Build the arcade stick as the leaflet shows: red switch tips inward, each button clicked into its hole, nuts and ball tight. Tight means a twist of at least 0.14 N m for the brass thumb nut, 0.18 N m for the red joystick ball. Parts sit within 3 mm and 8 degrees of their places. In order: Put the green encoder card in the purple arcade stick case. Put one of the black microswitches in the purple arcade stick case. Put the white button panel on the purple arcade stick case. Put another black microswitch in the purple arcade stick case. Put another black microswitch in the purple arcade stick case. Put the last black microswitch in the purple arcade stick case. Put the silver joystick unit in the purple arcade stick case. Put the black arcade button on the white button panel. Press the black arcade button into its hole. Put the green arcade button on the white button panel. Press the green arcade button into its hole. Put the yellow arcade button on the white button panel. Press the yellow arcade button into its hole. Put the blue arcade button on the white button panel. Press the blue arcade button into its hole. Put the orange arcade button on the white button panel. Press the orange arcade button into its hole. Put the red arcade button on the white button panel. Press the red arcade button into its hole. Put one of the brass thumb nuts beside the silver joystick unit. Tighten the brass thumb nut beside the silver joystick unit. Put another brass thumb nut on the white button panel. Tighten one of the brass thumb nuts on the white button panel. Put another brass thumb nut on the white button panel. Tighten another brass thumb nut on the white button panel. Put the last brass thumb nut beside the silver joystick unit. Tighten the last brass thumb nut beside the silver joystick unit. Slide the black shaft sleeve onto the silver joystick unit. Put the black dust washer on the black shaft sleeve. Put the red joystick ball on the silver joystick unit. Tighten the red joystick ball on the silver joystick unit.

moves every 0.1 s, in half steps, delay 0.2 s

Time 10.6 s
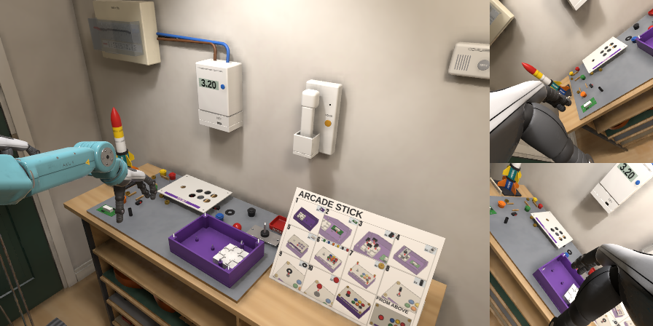C528 R428631443500600500542500591096t515488623i521606624m504606625e396560356 L337626479500600500458500409096t515512623i521394624m504394625e253585458

hold
R497484508500498500500 L500486507500504500500
R491462520500496500500 L499462519500512500500
R483438534500494500500 L500438534500518500500
R476422547500492500500 L501422547500524500500
R473414555500492500500 L500412552500530500500e501484567
R471412558500490500500 L501410554500532500500e504478574
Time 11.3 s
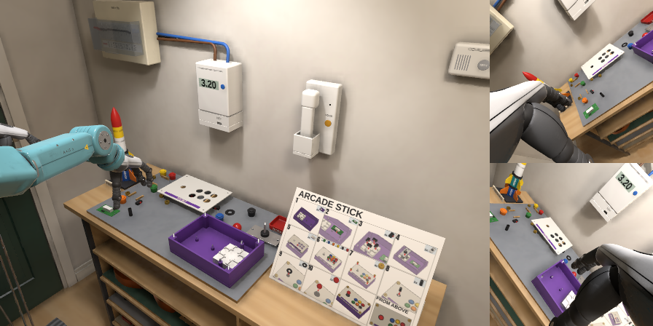C528 R425619450500600500538500593096t515488623i521606624m504606625e400559358 L337614485500600500447500415096t515512623i521394624m504394625e253584465

R468412558499490502500 L499410556500532500500
R470412560499490502500 L499410556499532502500e510466576
R470412560500490500500 L501410557500532500500e507452593
R470414560502490501500 L501410557500532500500e507446591
R469414561500488500500 L500412559499532502500
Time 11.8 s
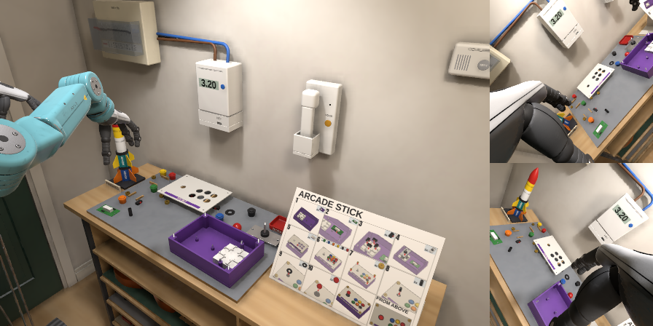C528 R417596465500600500530500596096t515488623i521606624m504606625e410558370 L337589500500600500424500435096t515512623i521394624m504394625e254575486

R469414561500488500500 L500412559499534502500
R469416561502490501500 L500412559500534500500
R468416563500490503500 L500412559498534499500
R469414564500488500500 L500414559498534499500
R469414564500488500500 L500414559500534500500
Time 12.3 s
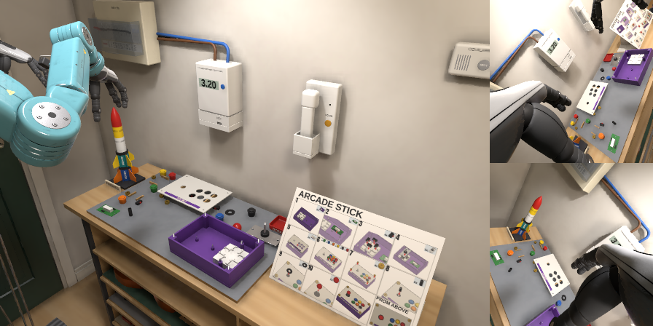C528 R408573482500600500520500598096t515488623i521606624m504606625e418556394 L337565516500600500408500462096t515512623i521394624m504394625e257560504

R468414563500490500500 L500414559500534500500
R468416563502490501500 L502412560500534500500
R469416564502488501500 L501416557500532500500
R468418566500488500500e497442591 L502426553500530500500
R468422563500490500500e498432579 L499442546500526500500
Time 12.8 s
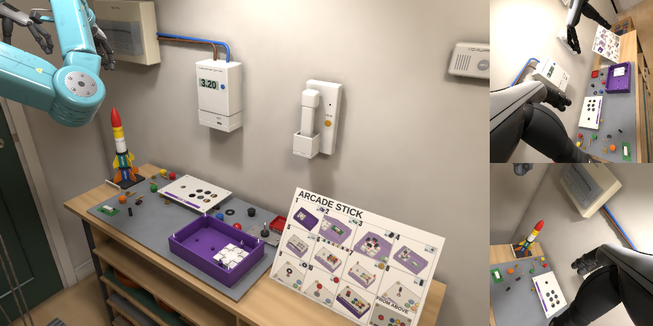C528 R400550499500600500510500600096t515488623i521606624m504606625e418548423 L337542532500600500400500493096t515512623i521394624m504394625e263541516

R470428560502490501500e498428565 L499458536501520498500
R474442550502492501500e493442551 L499474522501514498500e503466510
R478458541503494500500 L500490510
R486478527503494500500
R495492511
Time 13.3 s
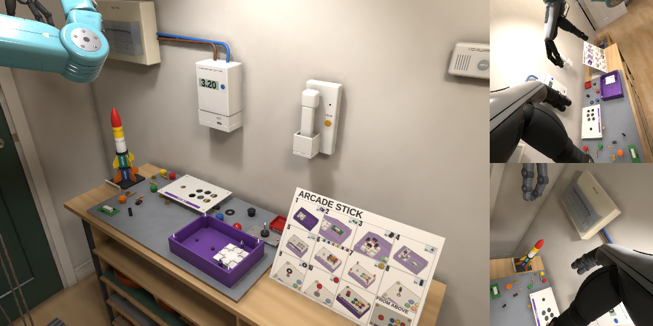C528 R392533514500600500501500600096t515488623i521606624m504606625e416532440 L337532540500600500400500509096t515512623i521394624m504394625e266529519

R499498502500500500500 L501500498
R501500498
hold
B501498499
B503491497
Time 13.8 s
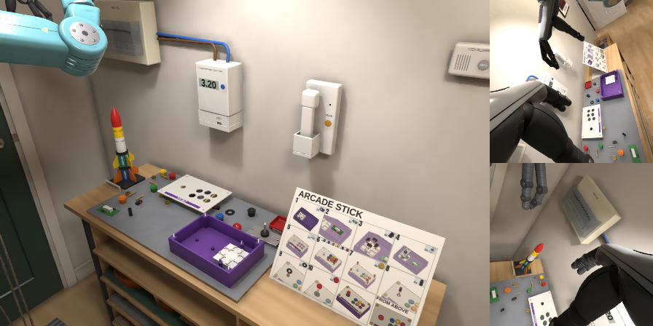C528 R391532515500600500500500600096t515488623i521606624m504606625e415531442 L337532540500600500400500509096t515512623i521394624m504394625e266529519

B506482495
B509473492
B512465490
B515458487
B517452485
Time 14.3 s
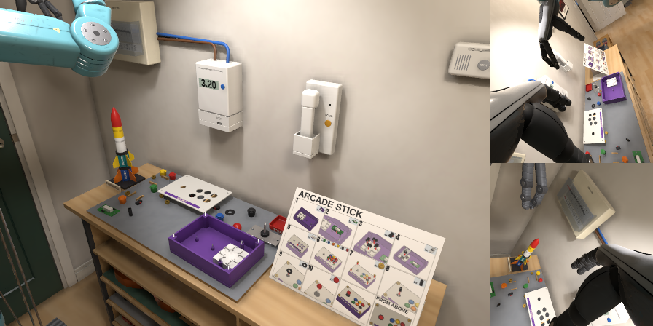C528 R405532511500600500503500600096t515488623i521606624m504606625e428531438 L351532538501600500401501511096t515512623i521394624m504394625e280529518

B519447484
B520442483
B520439482
B521437481
B522437481
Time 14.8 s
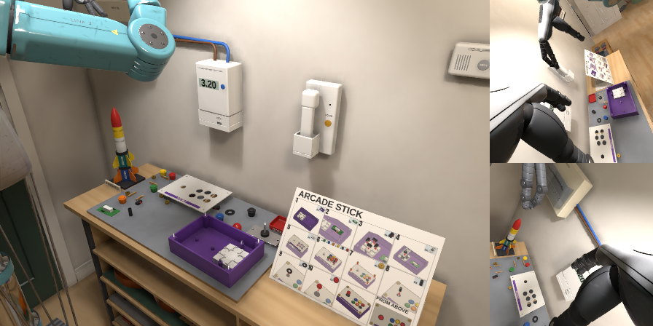C528 R444532501500600500509500600096t515488623i521606624m504606625e461531426 L392532531500600500402500518096t515512623i521394624m504394625e319529516

B521438481
B520439482
B520442483
B518447484
B516453485
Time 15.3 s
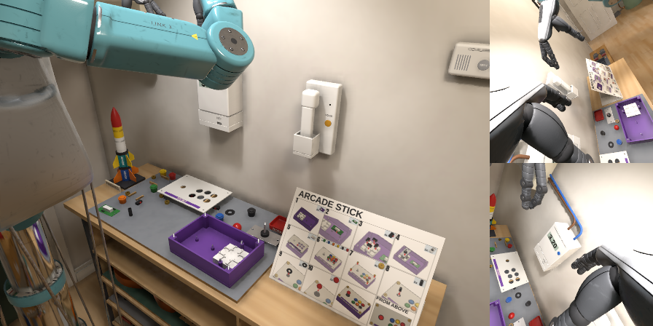C528 R486532486500600500516500599096t515488623i521606624m504606625e498531409 L436532519500600500403500525096t515512623i521394624m504394625e362529510

B514459487
B512466490
B510473492
B507482495
B503491497
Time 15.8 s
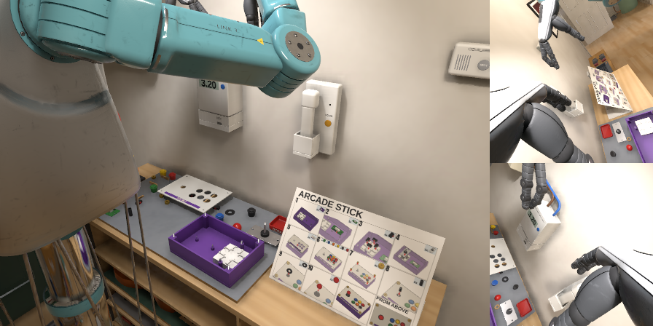C528 R513532474500600500521500598096t515488623i521606624m504606625e520531398 L465532510500600500404500529096t515512623i521394624m504394625e390529504

hold
hold
hold
hold
hold
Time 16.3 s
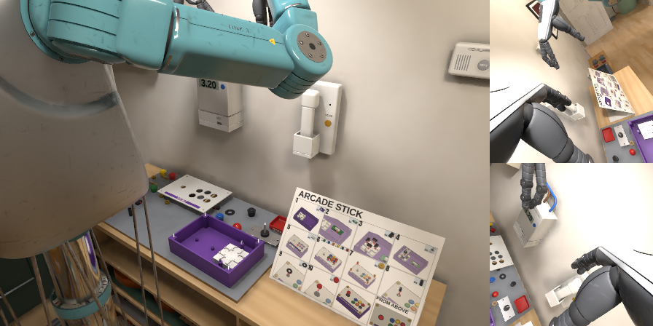C528 R513532473500600500521500598096t515488623i521606624m504606625e522531397 L465532509500600500405500530096t515512623i521394624m504394625e392529504

hold
hold
hold
hold
hold
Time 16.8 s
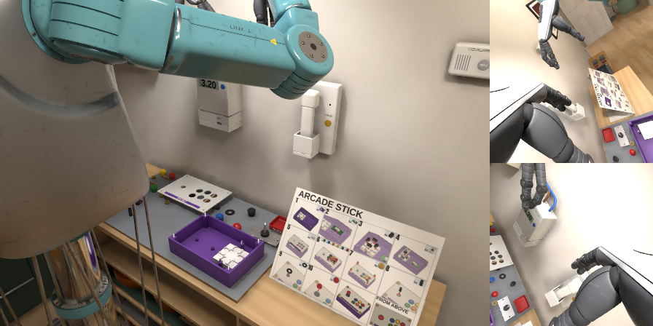C528 R514532473500600500521500598096t515488623i521606624m504606625e522531397 L466532509500600500405500530096t515512623i521394624m504394625e392529504

hold
R500504500 L500504500
R498508499e500510500 L498510499e500510500
R500516500e499518502 L500516500e500516500
R500522500e499524502 L500522500e502522501
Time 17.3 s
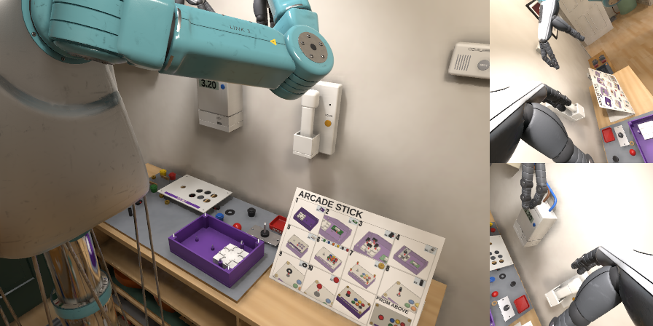C528 R514533473500600500521500598096t515488623i521606624m504606625e522532396 L466533509500600500405500530096t515512623i521394624m504394625e392530503

R502528501e499530502 L502528501e500528500
R500536500e499536502 L500536500e500536500
R500542500e500540500 L500540500e499540502
R500546500e500546500 L500546500e499544502
R500550500e499550497 L500552500e498548499
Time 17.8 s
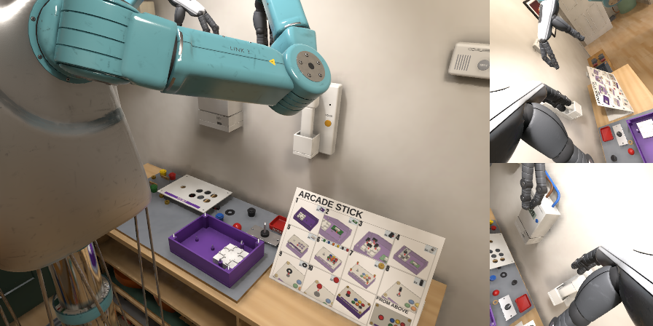C528 R514542473500600500521500598096t515488623i521606624m504606625e522541397 L466542509500600500405500530096t515512623i521394624m504394625e392539504

R500548500e499546497 L500548500e498546499
R500542500e500540500 L499540502e500540500
R500540500e500540500 L500540500e499540502
R500540500e501540503 L500540500e499540502
R500542500e500544500 L500544500e500544500
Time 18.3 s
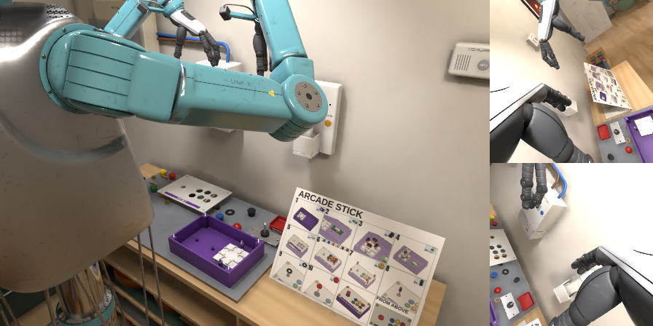C528 R514554473500600500521500598096t515488623i521606624m504606625e522553396 L466554509500600500405500530096t515512623i521394624m504394625e392551504

R500540500e500542500 L500542500e500542500
R500538500e501538503 L500538500e502538501
R500540500e502540501 L500540500e501540503
R500544500e502544501 L500544500e499544502
R500542500e501544503 L500542500e501544503
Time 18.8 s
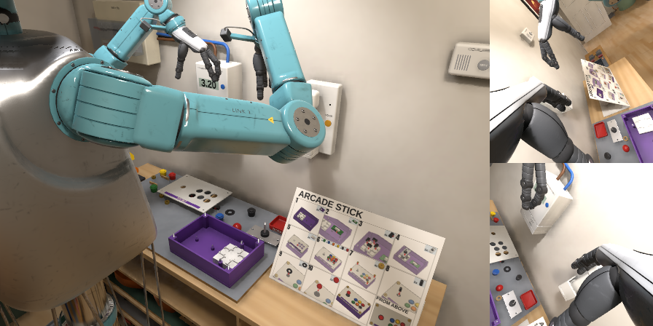C528 R514566473500600500521500598096t515488623i521606624m504606625e522564396 L466566509500600500405500530096t515512623i521394624m504394625e392562504

R502544501e501546503 L500542500e502544501
R500542500e501544503 L500542500e502544501
R500544500e502544501 L500544500e499544502
R500544500e501544503 L500544500e501544503
R500546500e501546503 L500546500e501546503
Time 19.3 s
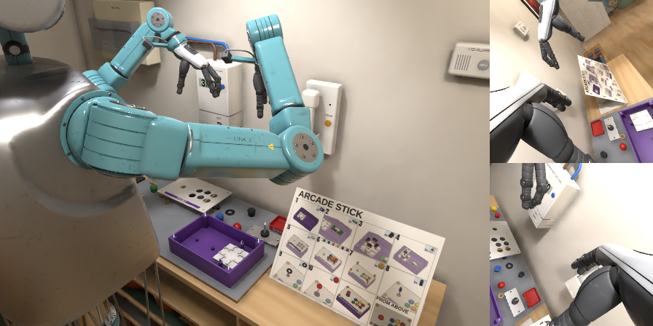C528 R514577473500600500521500598096t515488623i521606624m504606625e522576397 L466577509500600500405500530096t515512623i521394624m504394625e392574504

R500544500e501544503 L500542500e501544503
R500542500e501542503 L500540500e501542503
R500540500e503540503 L500540500e501540503
R500540500e503540503 L500540500e501542503
R500538500e503540503 L502540501e503542503
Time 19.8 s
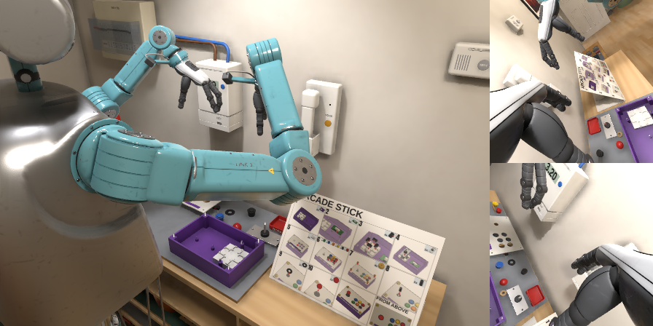C528 R514590473500600500521500598096t515488623i521606624m504606625e523588397 L466590509500600500405500530096t515512623i521394624m504394625e392586505

R500542500e503542503 L502542501e503544503
R502542501e503544503 L500542500e502544505
R502544501e503544503 L500544500e500544504
R499540502e503542503 L500542500e500542504
R500538500e503540503 L500538500e502540505
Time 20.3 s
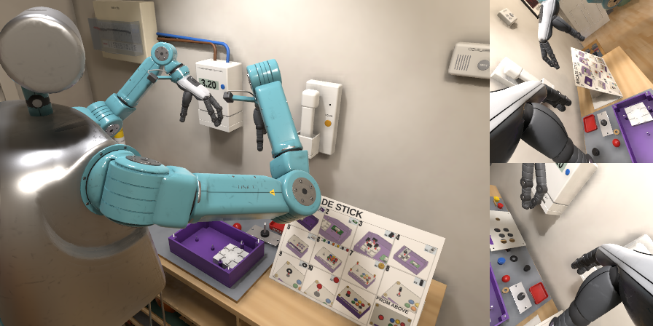C528 R514600473500600500521500598096t515488623i521606624m504606625e523600398 L466600509500600500405500530096t515512623i521394624m504394625e392598506

R500540500e505540504 L499538502e502542505
R500542500e505542504 L499542502e502544505
R500542500e505544504 L500542500e502544505
R500542500e505544504 L500542500e502544505
R500540500e505542504 L500542500e504544506
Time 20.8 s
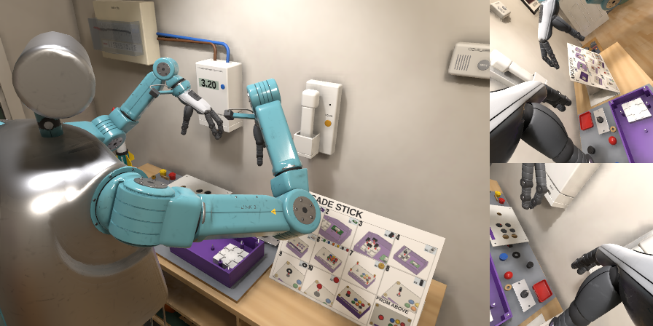C528 R514610473500600500521500598096t515488623i521606624m504606625e525611399 L466610510500600500405500530096t515512623i521394624m504394625e393609508

R500540500e504542506 L500540500e503544508
R500542500e504544506 L500540500e503544508
R500542500e507544505 L500542500e501544507
R500540500e507542505 L500542500e501544507
R500540500e506542507 L500540500e503544508
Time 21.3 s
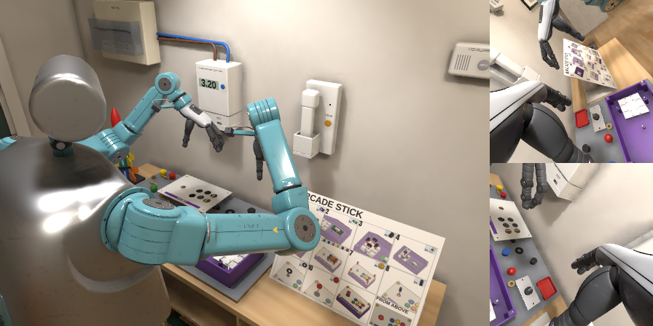C528 R514622473500600500521500598096t515488623i521606624m504606625e526623400 L466622510500600500405500530096t515512623i521394624m504394625e393621509

R500536500e506542507 L500536500e503542508
R500532500e507538509 L500532500e504538511
R498526499e507532509 L498524499e504532511
R498518499e506522507 L498518499e503522508
R498510499e503512503 L500510500
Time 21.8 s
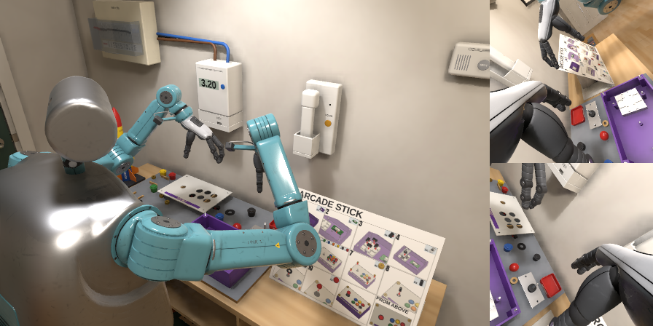C528 R514631473500600500521500598096t515488623i521606624m504606625e528633402 L466631509500600500405500530096t515512623i521394624m504394625e394632512

L501506498
hold
hold
L500502500
hold
hold
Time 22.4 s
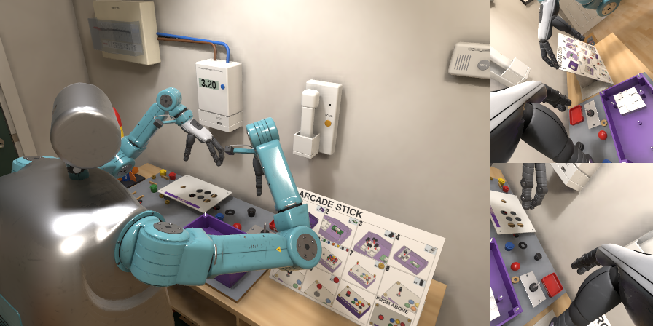C528 R514632473500600500521500598096t515488623i521606624m504606625e528635402 L466632509500600500405500530096t515512623i521394624m504394625e394634512

R502508501 L500508500
R502518501e502518501 L501518503e498516506
R502532501e507532505 L501532503e500530511
R501542503e508544508 L501542503e502544512
R501550503e507548505 L502550501e500550511
R500554500e508552501 L500554500e498552510
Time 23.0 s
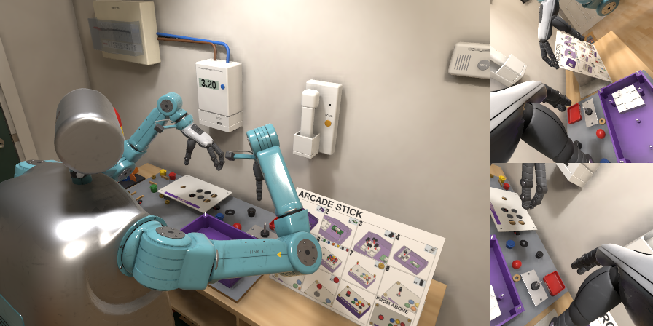C528 R514639473500600500521500598096t515488623i521606624m504606625e529641403 L466638510500600500405500530096t515512623i521394624m504394625e394640514

R500550500499500502500e509548504 L500550500497500501500e500550511
R502544501e509544508 L502544501e503546512
R502544501e509546508 L502546501e503548512
R500546500e509548508 L500546500e503550512
R500544500e509546508 L499544502e503548512
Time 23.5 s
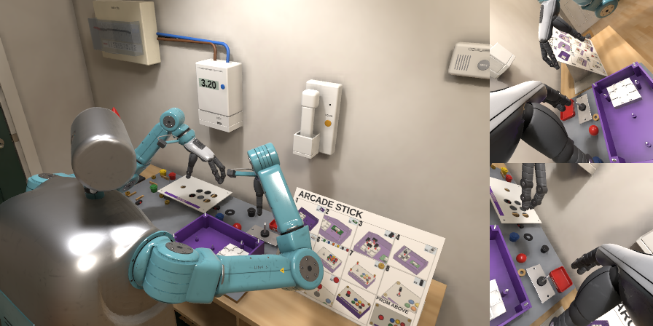C528 R514652474499600499521501598096t515488623i521606624m504606625e531655404 L467652510500600499405500530096t515512623i521394624m504394625e394653517

R500542500e509544508 L499542502e503546512
R500542500e509542510 L500542500e503544512
R500540500e511542511 L500540500e503544514
R500542500e511542511 L500540500e504544515
R500542500e511544509 L500542500e504546515
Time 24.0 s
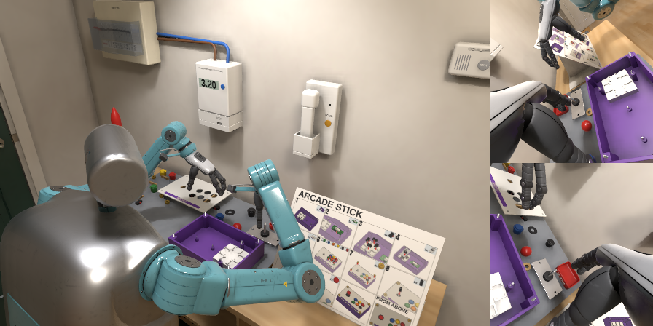C528 R514663474499600499521501598096t515488623i521606624m504606625e534667406 L467663510500600499404500530096t515512623i521394624m504394625e395666521

R500540500e511542511 L501540498e504544515
R498538499e513540510 L499540497e502542516
R499534497e514536513 L498534499e504538517
R499522497501500498500e513528514 L498522499503500499500e506528518
Re509512508 Le502512512
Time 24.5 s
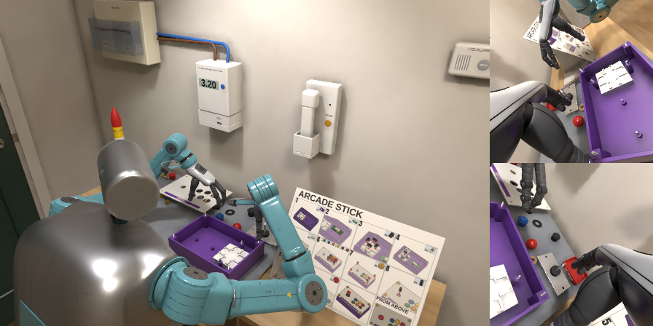C528 R514674473499600499521501598096t515488623i521606624m504606625e537678409 L466674509500600499405500530096t515512623i521394624m504394625e396677525

L499500497
hold
R500504500
hold
hold
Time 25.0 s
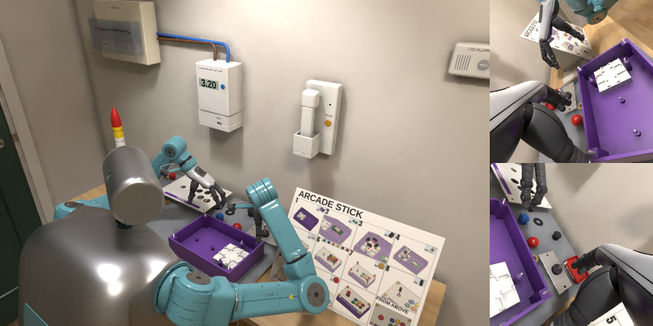C528 R514675473500600500521500598096t515488623i521606624m504606625e538679410 L466675509500600500404500530096t515512623i521394624m504394625e396678526

E512491
E539473
E572450
E599432
E608425
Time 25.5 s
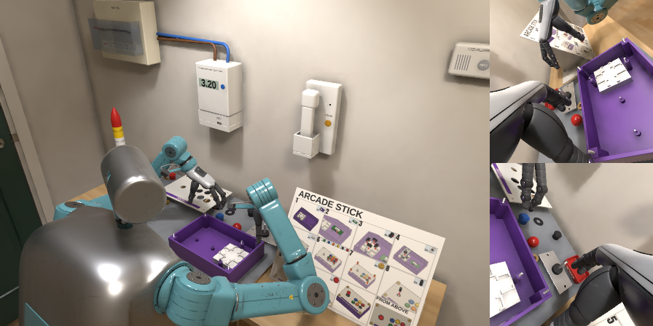C528 R514675473500600500521500598096t515488623i521606624m504606625e538679410 L466675509500600500404500530096t515512623i521394624m504394625e396679526

E598432
E569452
hold
hold
hold
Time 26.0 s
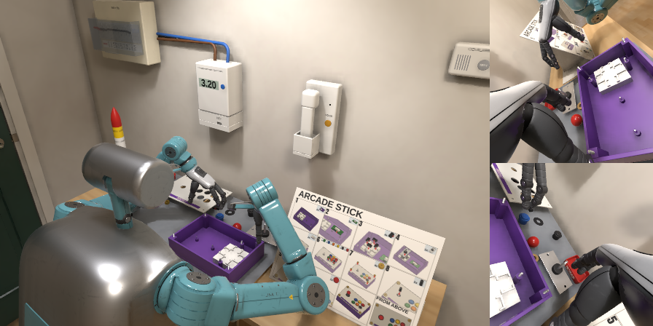C528 R514675473500600500521500598096t515488623i521606624m504606625e538679410 L466675509500600500404500530096t515512623i521394624m504394625e396679526

hold
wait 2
L497500502m500501500
L476494510500492500500t500498501i500502501e464486515
L452490517500482500500t500493502i500505501m500503500e431472525
L436492525500476500500t500496501i500504501m500504500e411468526
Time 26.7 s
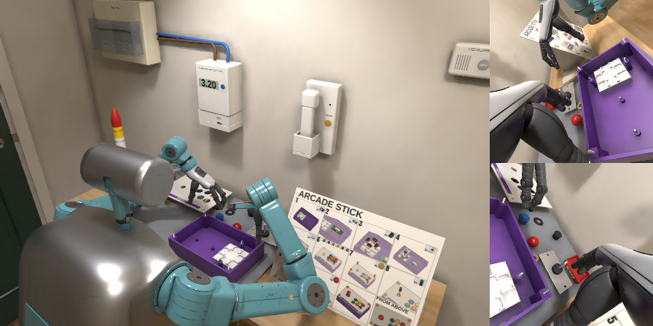C528 R514675473500600500521500598096t515488623i521606624m504606625e538679410 L465675510500600500404500529096t515512623i521394624m504394625e394678528

L429498526498474501500t500492502i500504501m500504500e404480518
L426502528498474501500t500499500i500502500m500502500
L423504528500474500500t500497500i500505500m500505500
L423506528500474500500t500498499m500505500
L426508528498474501500i500504500m500505500
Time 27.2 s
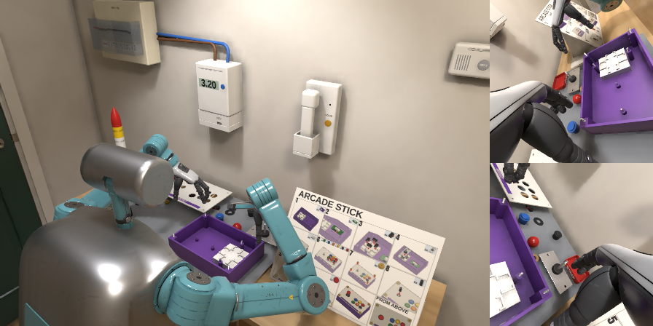C528 R514675473500600500521500598096t515488623i521606624m504606625e538680410 L445674517500600500400500504089t515504625i521402626m504399625e369673531

L426512528498472501500t500497500i500504500m500505500
L424514529500472500500t500497500i500502500m500502500
L424512529501474502500t500487501i500507501m500504500
L426512528499474503500t500496500i500503500m500504500
L426514528498474501500t500497500i500503500m500505500
